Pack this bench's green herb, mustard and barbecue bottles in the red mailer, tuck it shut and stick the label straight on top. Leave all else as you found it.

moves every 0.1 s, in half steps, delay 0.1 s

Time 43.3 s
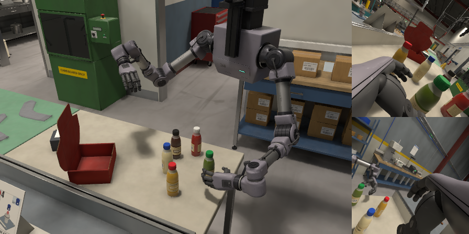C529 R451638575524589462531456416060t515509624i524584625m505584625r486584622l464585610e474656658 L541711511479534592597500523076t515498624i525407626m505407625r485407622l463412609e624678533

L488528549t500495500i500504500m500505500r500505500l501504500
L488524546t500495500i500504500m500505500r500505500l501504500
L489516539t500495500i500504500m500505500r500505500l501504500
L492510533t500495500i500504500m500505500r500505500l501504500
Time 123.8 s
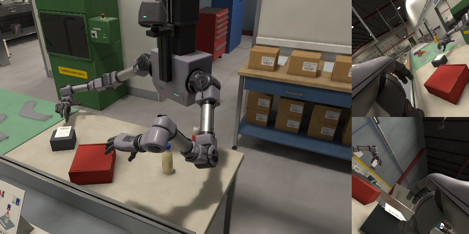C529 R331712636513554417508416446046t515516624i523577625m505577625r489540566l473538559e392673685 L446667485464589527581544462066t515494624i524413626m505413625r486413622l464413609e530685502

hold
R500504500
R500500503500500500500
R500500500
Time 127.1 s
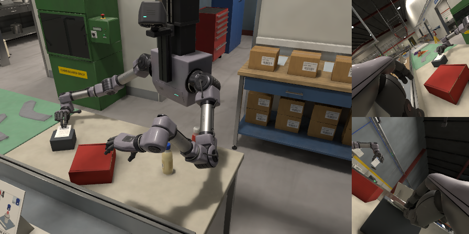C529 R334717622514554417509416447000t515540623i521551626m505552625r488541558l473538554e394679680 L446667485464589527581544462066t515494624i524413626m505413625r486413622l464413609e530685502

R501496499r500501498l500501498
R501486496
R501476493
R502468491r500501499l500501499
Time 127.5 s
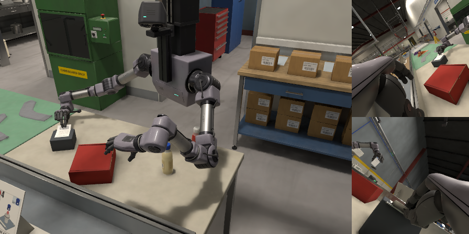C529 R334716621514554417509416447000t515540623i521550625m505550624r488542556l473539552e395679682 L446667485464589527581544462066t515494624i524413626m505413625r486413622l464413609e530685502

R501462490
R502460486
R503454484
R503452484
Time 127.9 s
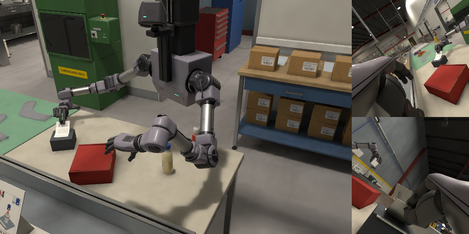C529 R334708619513555417509416446000t515541622i521550625m505550624r488543555l472540551e396678688 L446667485464589527581544462066t515494624i524413626m505413625r486413622l464413609e530685502

R503450481
R503446479500500500500
R499442480503500500500
R489442482514502499500
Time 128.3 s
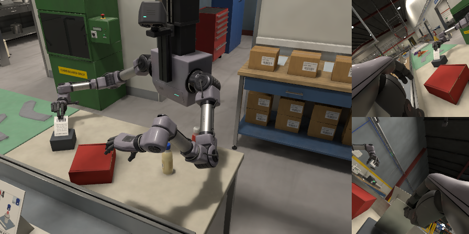C529 R335697615513555418509416446000t515541622i521550625m505550624r488543555l472540551e397674693 L446667485464589527581544462066t515494624i524413626m505413625r486413622l464413609e530685502

R477442484527506500500
R466444490538510502500
R462448495548514503500
R462456500552520502500
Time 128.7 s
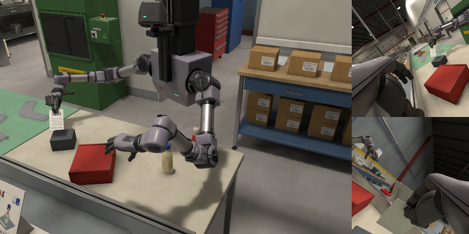C529 R330685612511570429506428431000t515541622i521550625m505550624r488543555l472540551e394666695 L446667485464589527581544462066t515494624i524413626m505413625r486413622l464413609e530685502

R466464505550526502500
R472472507547532502500
R479480508543536504500
R481484509540542507500
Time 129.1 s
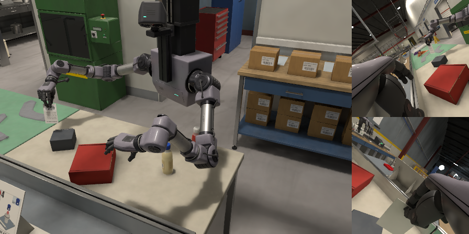C529 R323678614501591459492459409000t515541622i521550625m505550624r488543555l472540551e391662694 L446667485464589527581544462066t515494624i524413626m505413625r486413622l464413609e530685502

R482488511533544508500
R485490511527548511500
R488490513521550516500
R489490512512550519500
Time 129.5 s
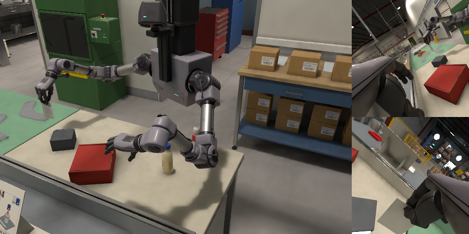C529 R318675617486598485462481409000t515541622i521550625m505550624r488543555l472540551e391664693 L446667485464589527581544462066t515494624i524413626m505413625r486413622l464413609e530685502

R488492513507550522500
R488492516501550525500
R488492516494546527500
R488492519489546530500
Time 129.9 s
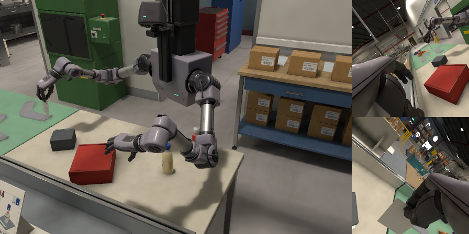C529 R315672621468595499434477428000t515541622i521550625m505550624r488543555l472540551e394669693 L446667485464589527581544462066t515494624i524413626m505413625r486413622l464413609e530685502

R487494520485542532500
R483496525480540534500
R481498526478538534500
R483500528473536535500
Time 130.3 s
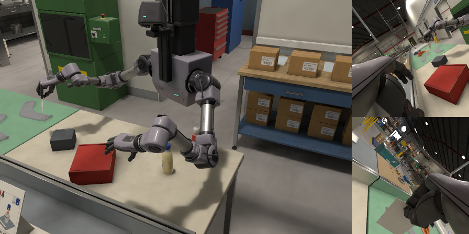C529 R311669626447585502424454455000t515541622i521550625m505550624r488543555l472540551e399676694 L446667485464589527581544462066t515494624i524413626m505413625r486413622l464413609e530685502

R483500528471534535500
R487500526469530534500
R491502519472524531500
R494504513479516524500t504525488i498480490l500501500
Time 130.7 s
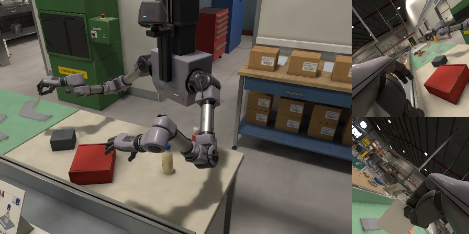C529 R307667631427569501432428487000t515541622i521550625m505550624r488543555l472540551e406685693 L446667485464589527581544462066t515494624i524413626m505413625r486413622l464413609e530685502

R496506507487510515500
hold
hold
hold
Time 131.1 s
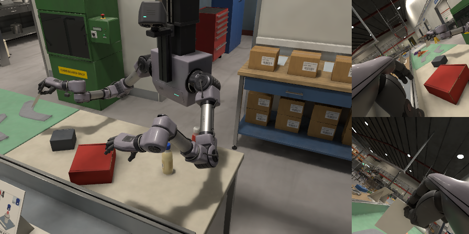C529 R306667633419559501441419501000t515541622i521550625m505550624r488543555l472541551e408689691 L446667485464589527581544462066t515494624i524413626m505413625r486413622l464413609e530685502

hold
hold
B500502500
B499509501
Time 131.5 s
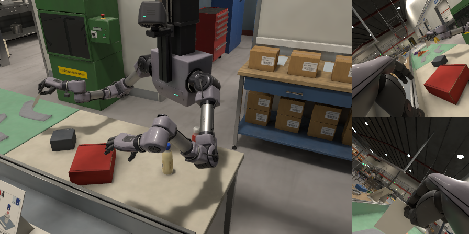C529 R306667633419559501441419500000t515541622i521550625m505550624r488543555l472541551e408689691 L446667485464589527581544462066t515494624i524413626m505413625r486413622l464413609e530685502

B497517502
B496526503
B495535504
B495543505
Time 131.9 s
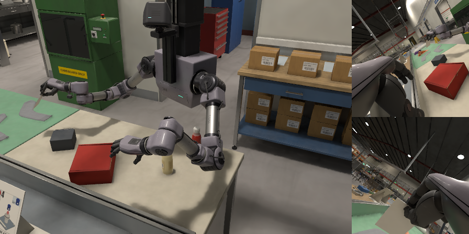C529 R313667626419559500441419500000t515541622i521550625m505550624r488543555l472541551e413689686 L453667480464589527582544463066t515494624i524413626m505413625r486413622l464413609e536685497

B494549506
B492555507
B491561508
B491564508
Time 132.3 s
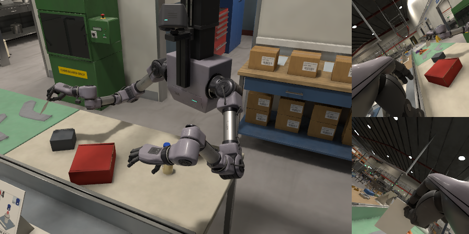C529 R330667608419559499441419499000t515541622i521550625m505550624r488543555l472541551e429689671 L473667464463589526582545465066t515494624i524413626m505413625r486413622l464413609e554685484

B491567508
B490568509
B490568509
Rt504524489i498479490 B490568509
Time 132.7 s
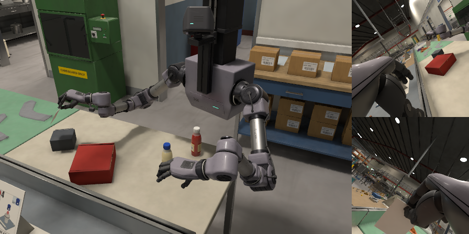C529 R353667585420559497441419497000t515541622i521550625m505550624r488543555l472541551e450689651 L501667445462589525583544467066t515494624i524413626m505413625r486413622l464413609e580685468

B491566508
B492561508
B492558507
B493552506
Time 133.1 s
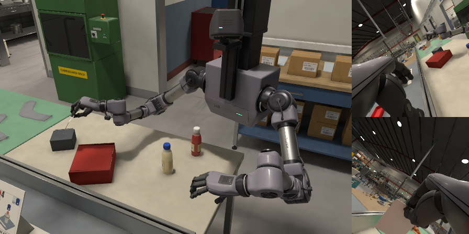C529 R376667563420559495441419496000t515540623i521549625m505549624r488543555l472541551e471689631 L527667427462589524584544469066t515494624i524413626m505413625r486413622l464413609e607685451

B493546506
B495537505
B496530504
B497521502
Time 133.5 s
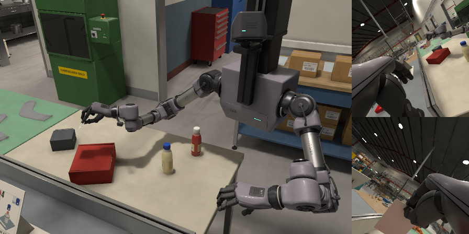C529 R392668549420559493441419495000t515540623i521549625m505549624r488543555l472541551e487689617 L545667415461589524584544470066t515494624i524413626m505413625r486413622l464413609e625685440

B498512501
hold
hold
hold
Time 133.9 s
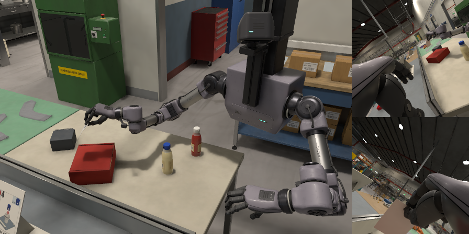C529 R396667546420559493441419495000t515540623i521549625m505549624r488543555l472541551e492689614 L549667413461589524585544470066t515494624i524413626m505413625r486413622l464413609e631685437

hold
hold
hold
R499516501
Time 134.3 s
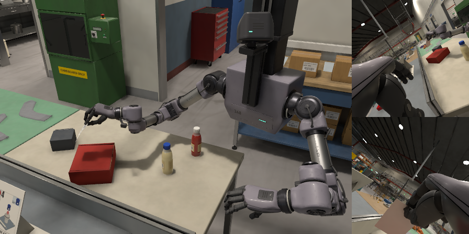C529 R395667546420559493441419495000t515540623i521549625m505549624r488543555l472541551e492689614 L548667413461589524585544470066t515494624i524413626m505413625r486413622l464413609e631685437

R500538503
R500568506
R500586506499500501500
R499578504
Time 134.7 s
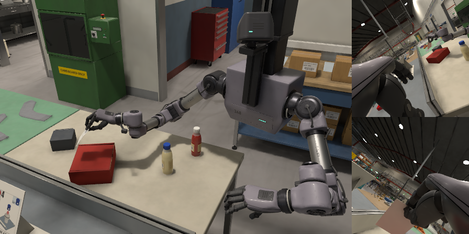C529 R395678547420559493441419495000t515540623i521549625m505549624r488543555l472541551e495692614 L548667413461589524585544470066t515494624i524413626m505413625r486413622l464413609e631685437

R499552504500500500500
R499522501
R499508501
hold
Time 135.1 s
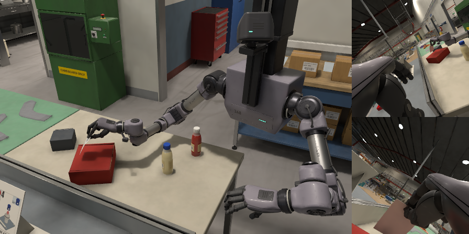C529 R395687548419559493442419495000t515540623i521549625m505549624r488543555l472541551e499696614 L548667413461589524585544470066t515494624i524413626m505413625r486413622l464413609e631685437

R500500500
hold
R501510499
R501522499499498499500
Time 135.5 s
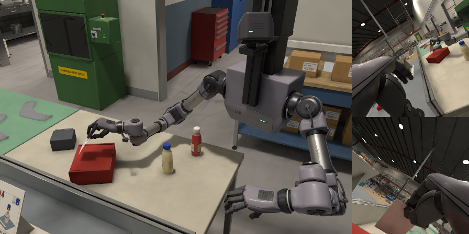C529 R395687548419559493442419495000t515540623i521549625m505549624r488543555l472541551e499696614 L549667413461589524585544470066t515494624i524413626m505413625r486413622l464413609e631685437

R501534499497496500500
R501540501497496500500
R504536501499496499500
R507528501498498496500
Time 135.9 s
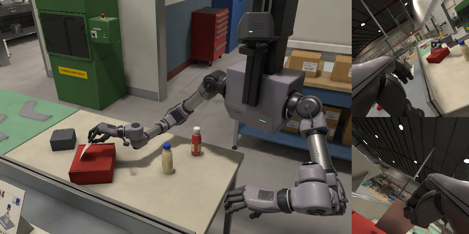C529 R396695548420559490441419495000t515540623i521549625m505549624r488543555l472541551e502697614 L549667413461589524585544470066t515494624i524413626m505413625r486413622l464413609e631685437

R511524499501500490500
R516522501501500487500
R517522502502500486500
R514524502503500481500
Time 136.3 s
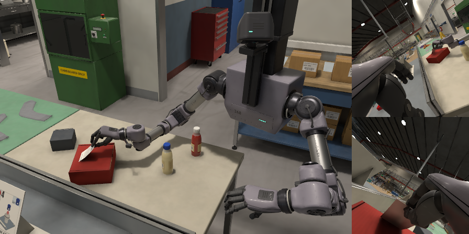C529 R399700548424564490436424495000t515540623i521549625m505549624r488543555l472541551e504698615 L549667413461589524585544470066t515494624i524413626m505413625r486413622l464413609e631685437

R510526501502500477500
R510526501503500476500
R509524502503500473500
R507522501503500470500
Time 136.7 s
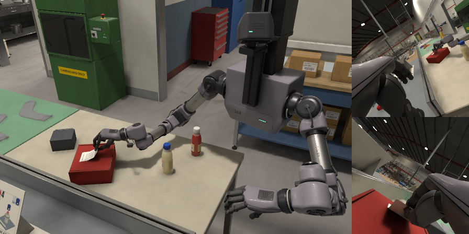C529 R401706548436576491424436493000t515540623i521549625m505549624r488543555l472541551e505699614 L549667413461589524585544470066t515494624i524413626m505413625r486413622l464413609e631685437

R500516500504500469500
R499512499504500466500
R500508500503500470500
R500504500503500479500
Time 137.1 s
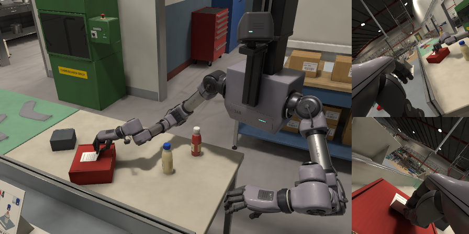C529 R402710548456589492411455492000t514540623i521549625m505549624r488543555l472541551e501697612 L548667413461589524585544470066t515494624i524413626m505413625r486413622l464413609e631685437

R501502499502500489500
hold
R503500500
hold
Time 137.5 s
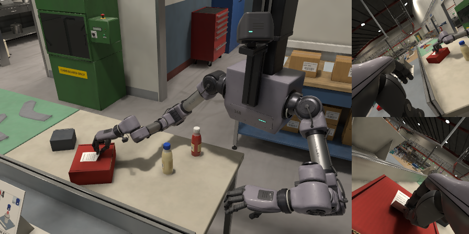C529 R402711548462592493408462492000t514539623i521549625m505549624r488543555l472541551e498696611 L548667413461589524585544470066t515494624i524413626m505413625r486413622l464413609e631685437

Rt504525489i499483492m500487492
Rt502512495i499491496m500493496
Rt500499500i500501500m500499500
Rm500501500
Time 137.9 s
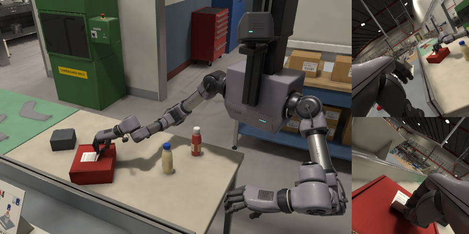C529 R402711548462592493408462492000t514539623i521549625m505549624r488543555l472541551e498696611 L548667413461589524585544470066t515494624i524413626m505413625r486413622l464413609e631685437

hold
Rt500499500i500501501m500501500
Rm500502500
Rt500495500i501506500m500506500r500500501l500500501
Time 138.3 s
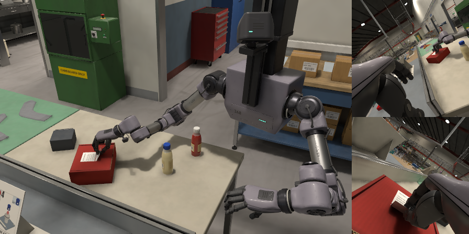C529 R402711548462592493408462492000t514537623i521551626m505551624r488543555l472541551e498696611 L549667413461589524585544470066t515494624i524413626m505413625r486413622l464413609e631685437

Rt500489500i501506499m500511500r500499505l500499504
Rt501486501i501514501m500512501r500499506l501497505
Rt501487500i501512500m500509501r500499505l501498506
Rt501490501r500499505l500498505
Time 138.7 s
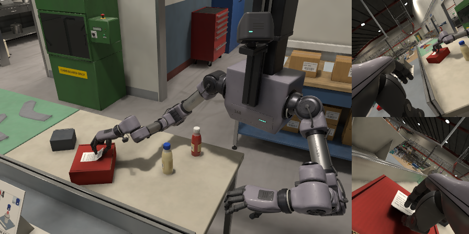C529 R402711548462592493408462492021t515526624i522560626m505562625r488542560l473539555e498696611 L549667413461589524585544470066t515494624i524413626m505413625r486413622l464413609e631685437

Rt501494500r500499504
R500500500500500494500t500497500r500499504
R500502500501500487500t500499500l500500501
R497500500502500480500
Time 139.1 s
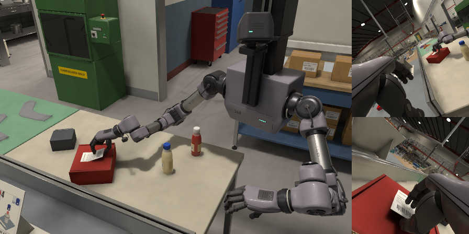C529 R402711548465593493407464492030t515521624i522566625m505565625r489540565l473537559e498696611 L549667413461589524585544470066t515494624i524413626m505413625r486413622l464413609e631685437

R494502500503500473500t500501501
R492502500504500469500t500505500
R492502500505500464500t500507500
R493504499504500466500t500506500
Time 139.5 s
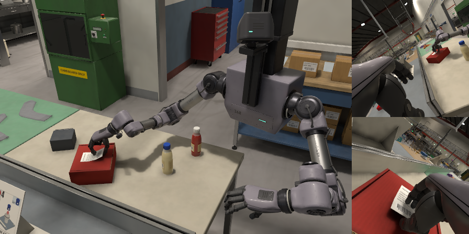C529 R402712548485599495402484491028t515522624i522566625m505565625r489540566l473538560e492693607 L548667413461589524585544470066t515494624i524413626m505413625r486413622l464413609e631685437

R494506497503500470500t500505500
R496508499502500474500t500501500i500499500
R496510499503500479500t500505499i500497499m500497499r500500499l500500499
R494510500503500481500t500509498i500495499m500496499r500500497l500500497
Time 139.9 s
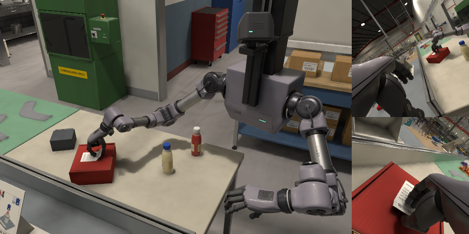C529 R401714548506600497401506491023t515528624i522565625m505565625r489540566l473538560e486690600 L549667413461589524585544470066t515494624i524413626m505413625r486413622l464413609e631685437

R497508500502502486500t500506498i500497499m500497499
R499508501501502490500t500502500i500499500m500500499r500500497
R501508501501500496500t500498500i500502500m500502500r500500497l500500498
Rt500497501l500501498
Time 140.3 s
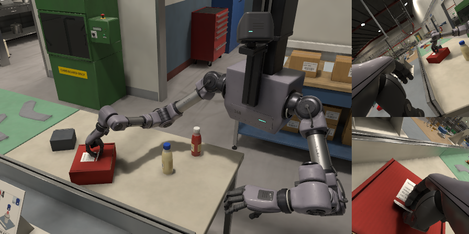C529 R400714548515599497401515492013t515534623i522561624m505562624r489540563l473538557e483689594 L548667413461589524585544470066t515494624i524413626m505413625r486413622l464413609e631685437

Rt500497501i500503501m500502501r500501499l500501499
Rt500497501r500500501
R504506501t500496501i500505502m500504502l500500501
R504502501t500489501i501513502m500512502r500499503l500499502
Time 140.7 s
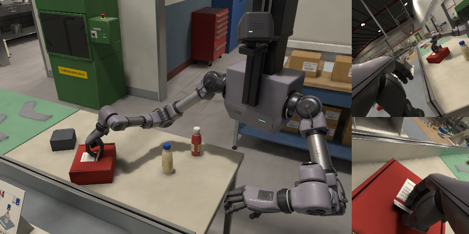C529 R401714548515599498401515491017t515530624i522561624m505563624r489541561l473538555e483689594 L548667413461589524585544470066t515494624i524413626m505413625r486413622l464413609e631685437

R504496501t500482501i502518502m500517502r500500504l500499504
R506488503t500482500i502517501m500517501r500500504
R510480501i502519500m500517500
R514474502i501510499
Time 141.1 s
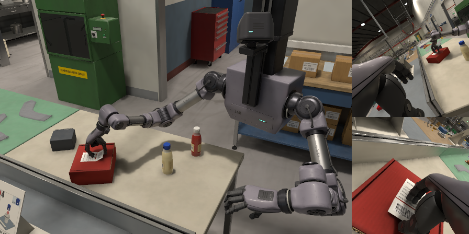C529 R402712548515599498402515491051t515513625i523578626m505579626r489540566l473537559e483688595 L549667413461589524585544470066t515494624i524413626m505413625r486413622l464413609e631685437

R519470503i500504500m500504500
R521470503i500499500m500499500
R517474502
R513480501
